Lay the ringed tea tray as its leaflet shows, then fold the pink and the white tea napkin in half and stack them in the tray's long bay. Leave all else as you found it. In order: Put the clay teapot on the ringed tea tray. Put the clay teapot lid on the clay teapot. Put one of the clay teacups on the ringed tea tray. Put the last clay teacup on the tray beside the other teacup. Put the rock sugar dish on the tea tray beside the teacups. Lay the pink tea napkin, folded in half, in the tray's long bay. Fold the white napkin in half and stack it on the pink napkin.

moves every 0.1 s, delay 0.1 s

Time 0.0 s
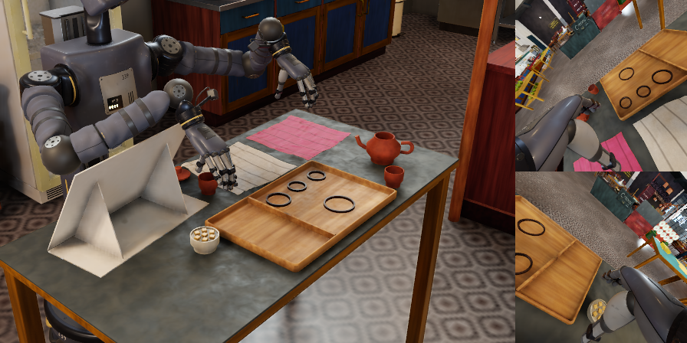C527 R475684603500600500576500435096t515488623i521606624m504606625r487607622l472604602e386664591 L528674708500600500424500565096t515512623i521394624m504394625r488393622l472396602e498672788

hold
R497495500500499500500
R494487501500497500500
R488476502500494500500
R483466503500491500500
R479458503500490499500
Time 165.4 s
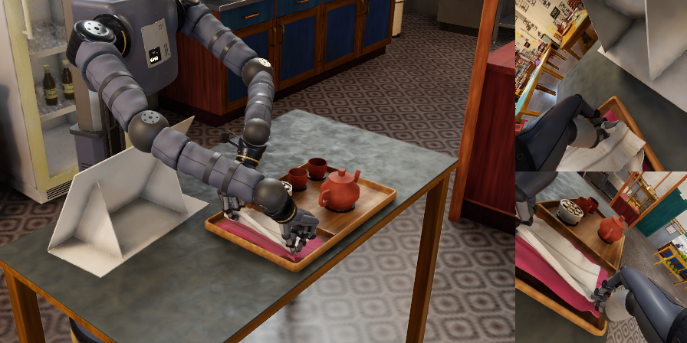C527 R524715571507600500564496577000t515541623i526550626m506553623r490543556l478542551e440645581 L486715608512599497563494577000t516461625i525450626m508452626r489457556l478458551e501651702

R504498493506496491500 L503500493512500491500
R504498494506496492500 L504499494511500491500
R504498497504497494500 L503499495509500492500
R502497500502498496500e527492523 L502499497506500495500
R501497501 L501499499503500497500
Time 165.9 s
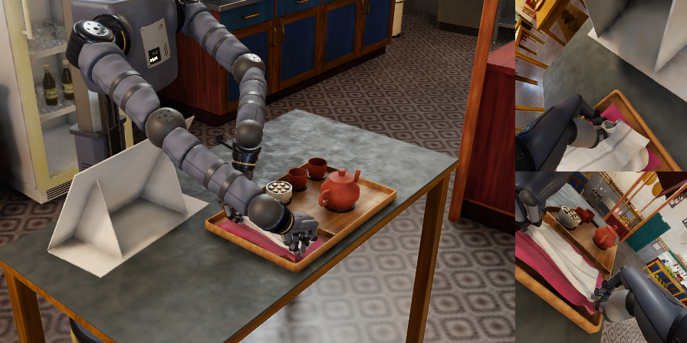C527 R526715569519598510558480579000t515541623i526550626m506553623r490543556l478542551e452644591 L489715605526595515561471574000t516461625i525450626m508451627r489457556l478458551e493644690

R501498501500500499500
hold
hold
R500499500 Lt501480492m497510494
Rt501508497i496494498m500499500r500499502l500499501 Lt500486495i497505498m498505496r500501502l500500501
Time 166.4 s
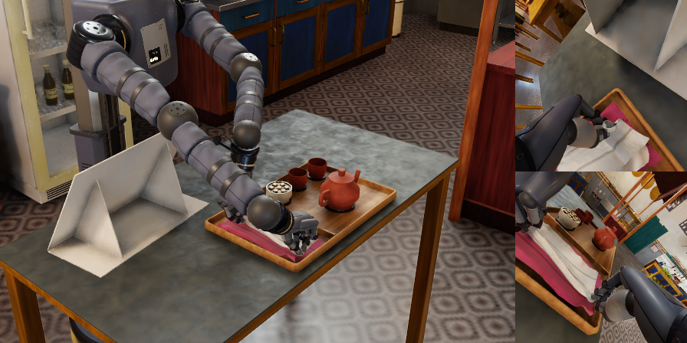C527 R526715569521597511557479579000t515541623i526550626m506553623r490543556l478542551e455643593 L489715605528595517560469574000t516461625i525450626m508451627r489457556l478458551e493644690

Rt500498500i498503500m500505501r500499503l501499503 Lt500498498i498496500m499495498r500502505l501502505
Rt500491501i499512500m500509502r500498508l501498507 Lt500507499i499489500m501488499r501504507
Rt500490501i499513499r500499505l501499505 Lt500508499i500486500m500487499r500502508l501502506
Ri499512498l500499503 Lt500508500i500486499m500490500
Ri499505499r500500502l500500502 Lt500504500i500494499m500496500l500500503
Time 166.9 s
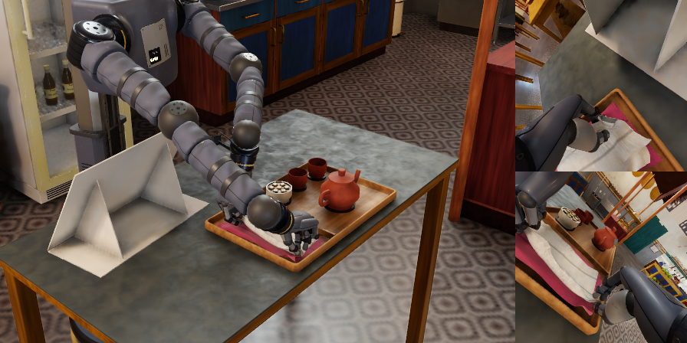C527 R526715569521597511557479579012t515533624i524560625m506561625r490541563l479540557e455643593 L489715605528595517560469573012t515466624i524440626m506440625r490460564l479461557e493644690

Rt500499500 Li499500500l500500502
R500499500i500499501r500500502 L500499500i500502500m500501500r500500501
R498497496r500500502l501500502e481505482 L497498497497501499500i500502500
R495494494501501500500t500498500i500502500m500503500e465508469 L493495494494501499500t500502500i500498500m500498500
R490490491 L489493492493501499500i500498500
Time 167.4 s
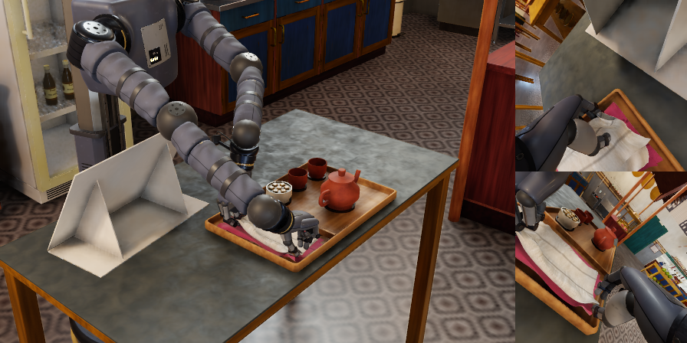C527 R526714568520597511557479579016t515531624i523563626m506562625r490541565l479539559e448645587 L488715604529595514561471574016t515469624i524438625m506438625r490460566l478461560e494644691

R488488491501501501500t500496500i500504500m500505500 L486491490493502498500t500505500i500495500m500495500
R488483490501502501500t500496500 L485488489493502498500
R488479491 L487483489493501499500
R491473493500501500500i500501500 L491475493495501499500
R495469497 L496469497
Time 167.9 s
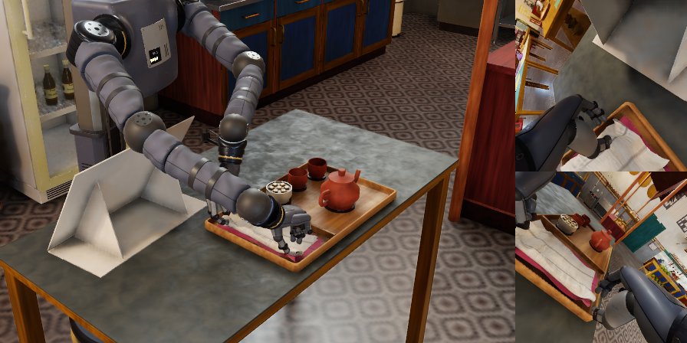C527 R519705563520597511559479578025t515526624i523566625m506567625r490541566l479539560e434642576 L481708598531595501562479576026t515474624i524433625m507433625r490460566l478461560e496642691

R498471500 L499471499
R499477501 L501478501
R500487501 L501488501
R500496500
hold
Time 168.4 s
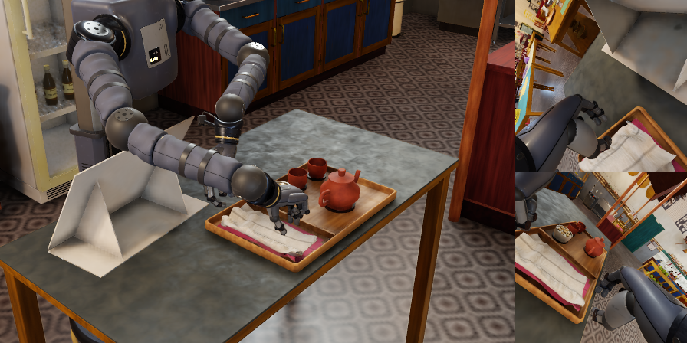C527 R518694563520597511560479578026t515526624i523567625m506567625r490541566l479539560e430639573 L481696598532595500562479576026t515474624i524433625m507433625r490460566l478461560e498637691

hold
L501504503500500503500t500497500i500504500m500504500
L504509507499499506500t500490500i500510500m500510500
L508514512499499510500t500496500i500502500m500502500r500500499l501500499
L510517515499499512500t500500501i500502500m500502500r501500500l501500500
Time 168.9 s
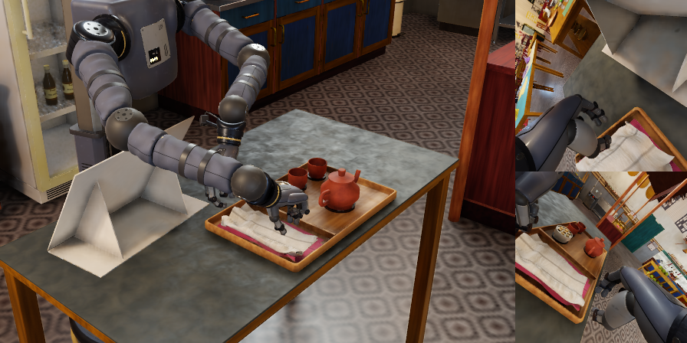C527 R518694562520597511560479577026t515526624i523567625m506567625r490541566l479539560e430639573 L482699600526597500563484576015t515469624i524438626m507438625r490460566l478461560e500641695

L510519515498499513500t500498501i500503500m500503500r501500500
L509520515498499513500t500497500r500500501
L507522512499499510500t500494500r499500500
L504523509500500507500t500493498i499504499m500503499
L502522507t500498500i500501500m500501500e499507504
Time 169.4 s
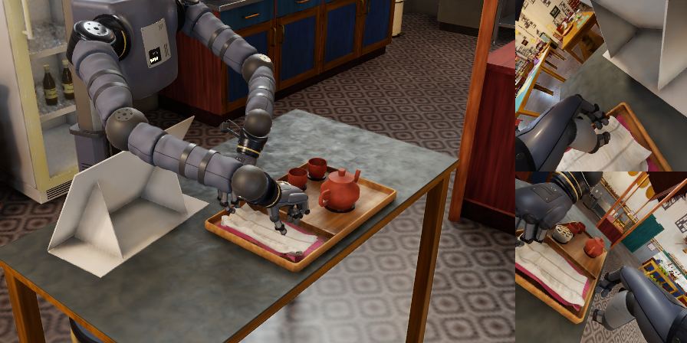C527 R518694563520597511560479577026t515526624i523567625m506567625r490541566l479539560e430639573 L486710607505600498563499577008t515465625i524442626m507442625r490460566l479461560e501651703

L502520507500500501500e501504504
L504512510
L506505514
L507501517
L507500517
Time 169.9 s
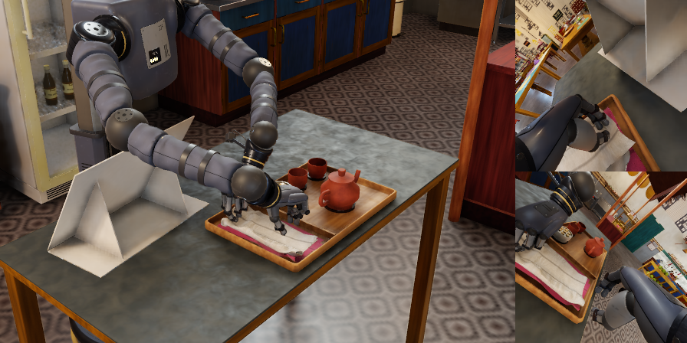C527 R518694562520597511560479577026t515526624i523567625m506567625r490541566l479539560e430639573 L488717612503600498564500577006t515464624i524443626m507443625r490460566l479461560e504653708

L506500516
L506500516
L507500516
L507500516
L506499516
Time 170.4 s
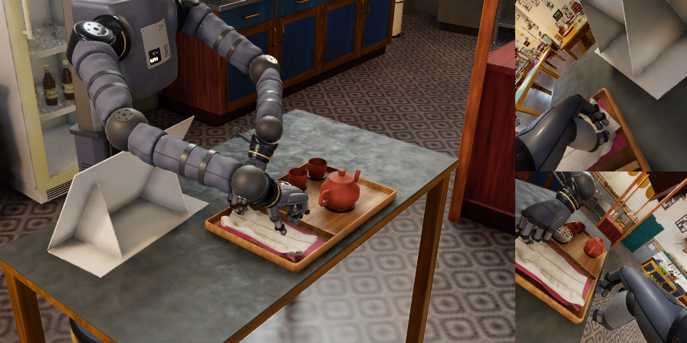C527 R518694562520597511560479577026t515526624i523567625m506567625r490541566l479539560e430639573 L492717621503600498564500577006t515464624i524443626m507443625r490460566l479461560e508653717

L506497515t500504500i500496500m500496500
L505488511i500495500m500495500
L503479506t500504500i500496500
L502472503
L501470501
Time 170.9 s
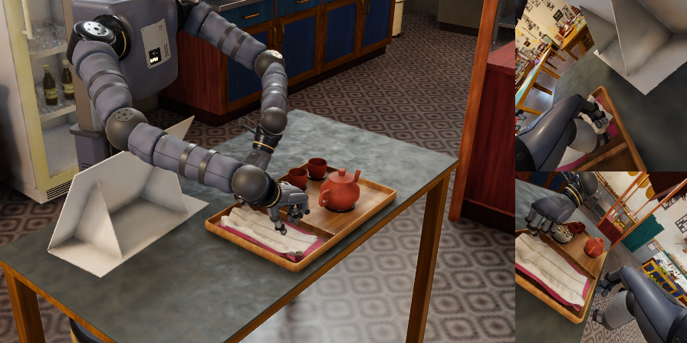C527 R518694563520597511560479577026t515526624i523567625m506567625r490541566l479539560e430639573 L494711627503600498564500577015t515468624i524438626m507438625r490460566l479461560e512650723

L500474501
L500480501
L501489501
hold
L500500500
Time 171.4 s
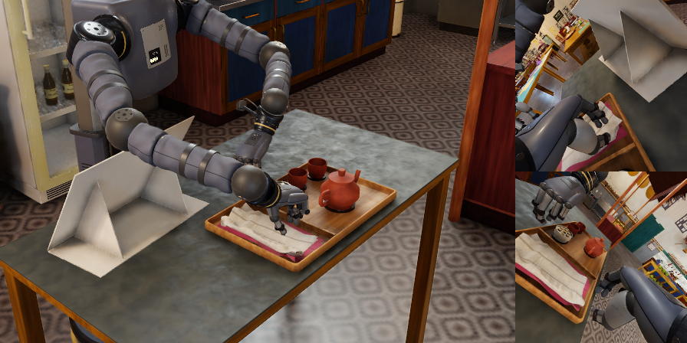C527 R518694563520597511560479577026t515526624i523567625m506567625r490541566l479539560e430639573 L494700627503600498564500577015t515468624i524438626m507438625r490460566l479461560e515645724

hold
L499500499t500496500i500504500m500505500
L495504494t500496499i500502499m500502499
L490510488t501490497i499505498m499504498r500499498l500500498
L486515482501500501500t500498499i500502499m500501499r501500500l500500499
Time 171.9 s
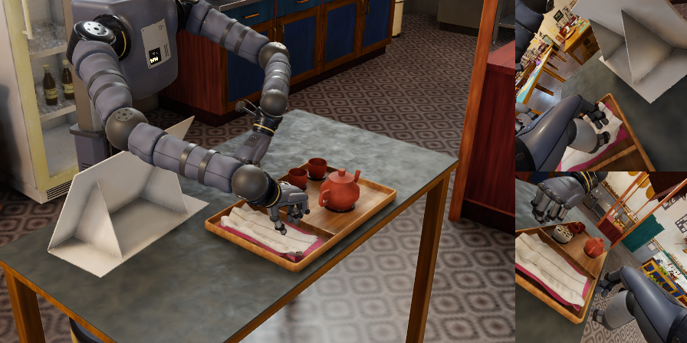C527 R518694563520597511560479577026t515526624i523567625m506567625r490541566l479539560e430639573 L492702625502600498564500577007t515464624i523442625m506441624r490460566l479461559e513646721

L483517478t501494498i499504499m500504499r500500499l500500499
L482518477501500501500t501490497i499505499m500506498r500500497l500500498
L484518479501500501500t501487496i499506499m499507498l501500497
L489519486t501491497i499504499r500500497
L495519493t499508503i501497501m500497502r500500503l500500503
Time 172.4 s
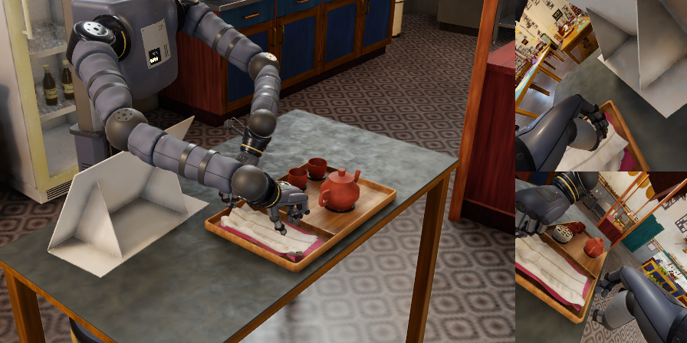C527 R518694562520597511560479577026t515526624i523567625m506567625r490541566l479539560e430639573 L484712614500600500564500577000t516455621i523446624m506447623r490460562l479461556e505651709

L500517499i501497501m501495502r500500502l500500503
L504512502t499508503m501496502r500500502
L507507505r500500501l500500501
L508503507
L509501507r500500501
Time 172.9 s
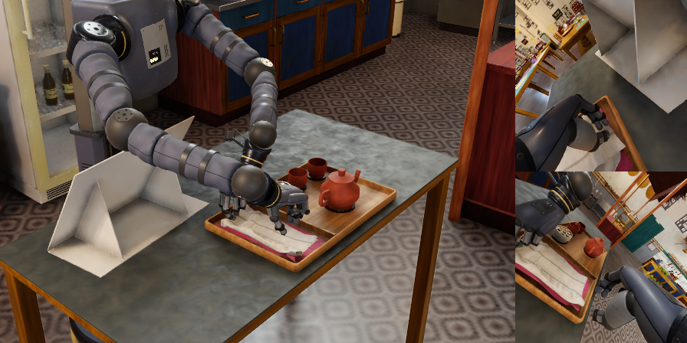C527 R518694562520597511560479577026t515526624i523567625m506567625r490541566l479539560e430639573 L486718615501600500564500577006t515464624i524443625m506443625r490460565l478461559e504654709

L509500507
L509500507
L509500506
L508499506500500501500
L507496505
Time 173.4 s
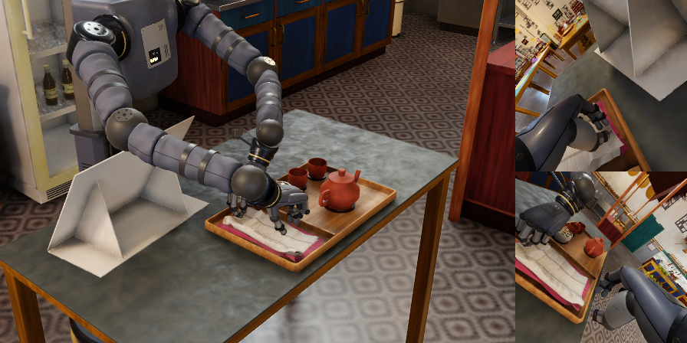C527 R518694563520597511560479577026t515526624i523567625m506567625r490541566l479539560e430639573 L491718619500600500564500577006t515464625i524443625m506443625r490460566l478461559e506654712

L504487503
L502476502
L500470501
L500469500
L500473500
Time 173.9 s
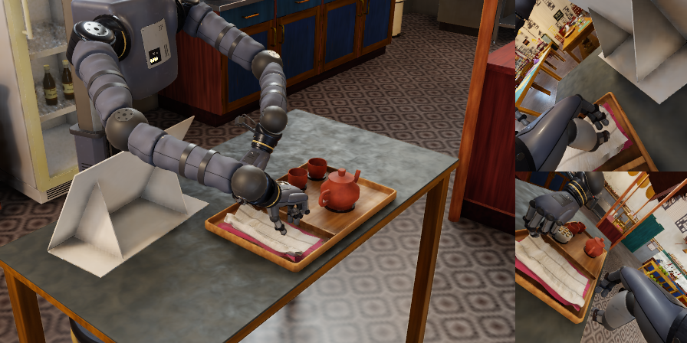C527 R518694563520597511560479577026t515526624i523567625m506567625r490541566l479539560e430639573 L492706620500600500564500577006t515464625i524443625m506443625r490460566l478461559e510648715

L500479500
L500488500
hold
hold
hold
R496495503t500491500i500509500m500509500 L498494505t500508500i500492500m500491500
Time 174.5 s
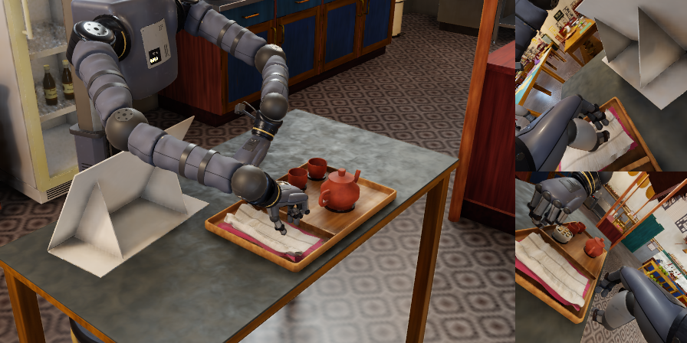C527 R518694563520597511560479577026t515526624i523567625m506567625r490541566l479539560e430639573 L492700619500600500564500577006t515464625i524443625m506443625r490460566l478461559e511645715

R491489506t500483500i500518500m500517500 L495486511t500517500i500483500m500483500
R484482510t500479500i500521500m500521500e473491486 L493477518t500524500i500476500m500476500
R479476514 L491469522t500526500i500475500m500475500
R476472516 L489464526
R475471517 L489463527
